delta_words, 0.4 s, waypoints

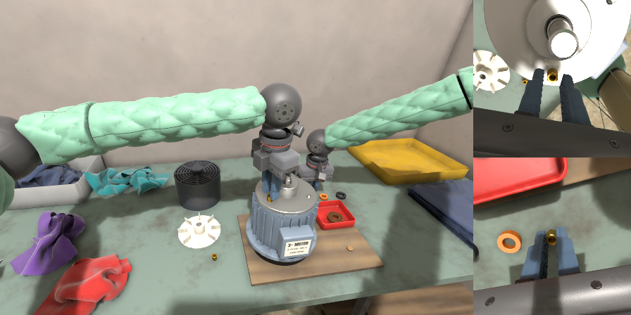R 266 538 658, 0 100 0, -99 0 -12, 12. L 81 348 436, 0 100 0, 50 0 -86, 21. Camera 567, 0 50 86, 100 0 0

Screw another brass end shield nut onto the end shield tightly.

R left 1 up 89 near 3 ccw 2 close 12 L left 7 up 45 near 3 ccw 11
